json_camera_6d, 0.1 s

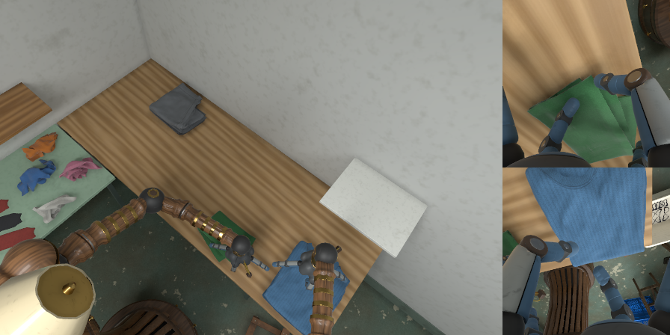R 240 439 1427, -6 49 87, -20 85 -49, 39, tips 0 -30 179, 146 0 157, 0 30 178, -145 0 158. L -60 441 1680, -6 42 90, -37 83 -41, 39, tips 0 30 179, 146 0 157, 0 -29 179, -146 0 157. Base. Camera 2520, 6 -49 -87
{"right": {"position": [0.240, 0.439, 1.427], "rotation": [0.978, 0.203, -0.051, -0.201, 0.847, -0.492], "gripper": 0.039, "thumb": [0.000, -0.030, 0.179], "index": [0.146, 0.000, 0.157], "middle": [0.000, 0.030, 0.178], "ring": [-0.145, 0.000, 0.158]}, "left": {"position": [-0.060, 0.441, 1.680], "rotation": [0.926, 0.363, -0.109, -0.374, 0.831, -0.412], "gripper": 0.039, "thumb": [0.000, 0.030, 0.179], "index": [0.146, 0.000, 0.157], "middle": [0.000, -0.029, 0.179], "ring": [-0.146, 0.000, 0.157]}, "base": [0.000, 0.000, 0.000]}

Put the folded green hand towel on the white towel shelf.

{"right": {"position": [0.240, 0.439, 1.427], "rotation": [0.978, 0.200, -0.050, -0.199, 0.847, -0.493], "gripper": 0.040, "thumb": [0.000, -0.030, 0.179], "index": [0.145, 0.000, 0.158], "middle": [0.000, 0.030, 0.179], "ring": [-0.146, 0.000, 0.158]}, "left": {"position": [-0.060, 0.445, 1.688], "rotation": [0.925, 0.363, -0.110, -0.375, 0.832, -0.408], "gripper": 0.040, "thumb": [0.000, 0.030, 0.179], "index": [0.146, 0.000, 0.157], "middle": [0.000, -0.030, 0.179], "ring": [-0.146, 0.000, 0.158]}, "base": [0.000, 0.000, 0.000]}
